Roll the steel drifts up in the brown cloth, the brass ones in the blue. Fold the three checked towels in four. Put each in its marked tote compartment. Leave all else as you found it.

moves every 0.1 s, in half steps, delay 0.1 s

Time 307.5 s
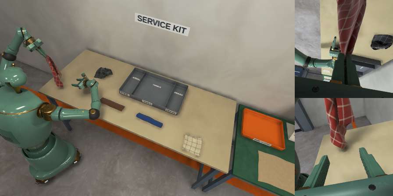C552 R354788516411528535536500593060e415779426 L307734534554582480536500593002e228741537

R474510508509500530500
R479510507510500528500
R487506504505502517500
hold
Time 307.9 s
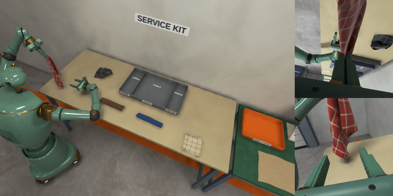C552 R348791518407506536536500593060e415786428 L307734534554582480536500593002e228741537

R498500498500500500500
hold
hold
hold
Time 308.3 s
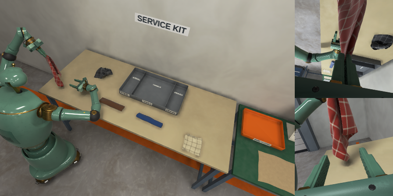C552 R348791518407504536536500593060e414787428 L307734534554582480536500593002e228741537

hold
R498488516500500500497
R499478534500498500493
R497476542
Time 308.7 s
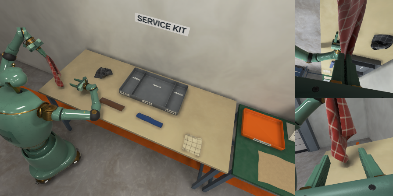C552 R348789520407504536536500593053e414787429 L307734534553582480536500593002e228741537

R499476542502500500497
R499476542
R498476538500502500500
R498486524
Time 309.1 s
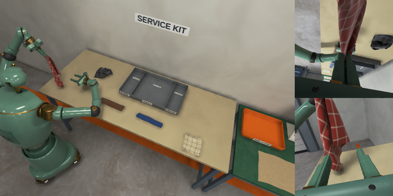C552 R348785530406503535535500594050e413788439 L307734534553582480536500593002e228741537

hold
hold
R500498498
hold
hold
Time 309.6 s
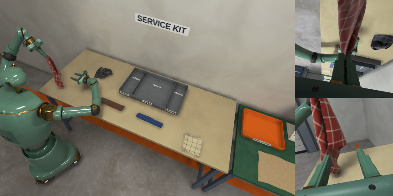C552 R348784532407503536536500593050e412788442 L307734534554582480536500593002e228741537

R496498497 L501498496500490500500
R492500497500500500497 L501498496500480500500
R491500494 L499498496500476500500
R493500495 L499500496500476500500
